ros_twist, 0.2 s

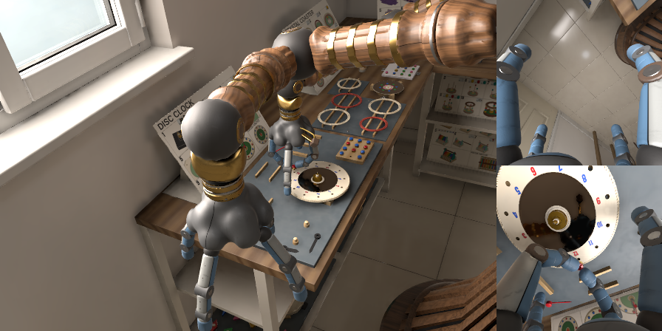R 615 -27 61, 0 0 -100, 97 26 0, 7, tips 0 -13 163, 115 0 177, 0 13 163, -116 0 177. L 445 550 291, 0 0 -100, 0 -100 0, 195, tips 0 110 179, 110 0 179, 0 -110 179, -110 0 179. Camera 141 940 867, 45 -67 -59, -87 -48 -11

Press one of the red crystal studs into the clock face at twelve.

right_twist: {linear: {x: 0.000, y: -0.001, z: -0.015}, angular: {x: 0.00, y: 0.00, z: 0.00}}
right_gripper: {position: 0.000}
right_thumb: {thumb_x: 0.000, thumb_y: 0.000, thumb_z: 0.000}
right_index: {index_x: 0.000, index_y: 0.000, index_z: 0.000}
right_middle: {middle_x: 0.000, middle_y: 0.000, middle_z: 0.000}
right_ring: {ring_x: 0.000, ring_y: 0.000, ring_z: 0.000}
left_twist: {linear: {x: 0.000, y: 0.000, z: 0.000}, angular: {x: 0.00, y: 0.00, z: 0.00}}
left_gripper: {position: 0.195}
left_thumb: {thumb_x: 0.000, thumb_y: 0.000, thumb_z: 0.000}
left_index: {index_x: 0.000, index_y: 0.000, index_z: 0.000}
left_middle: {middle_x: 0.000, middle_y: 0.000, middle_z: 0.000}
left_ring: {ring_x: 0.000, ring_y: 0.000, ring_z: 0.000}
